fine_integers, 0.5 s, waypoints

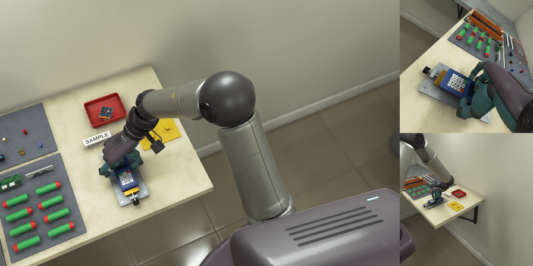R 483 163 18, -15 5 -99, 19 98 2, 27, tips 17 19 106, 16 77 108, 7 45 62, -10 42 56, -22 42 51. Base. Camera -17 304 1089, 39 -31 -87, -58 -81 3
48296,16277,1765,-2774,-29709,-521,2713,1655,1850,10645,1614,7661,10762,665,4467,6245,-998,4216,5616,-2197,4211,5101,0,0,0

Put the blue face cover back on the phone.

48239,16314,1613,-2761,-29703,-530,3236,1597,1475,10819,1516,7980,10964,665,4418,6491,-1048,4165,5680,-2129,4112,5194,-4,5,-1
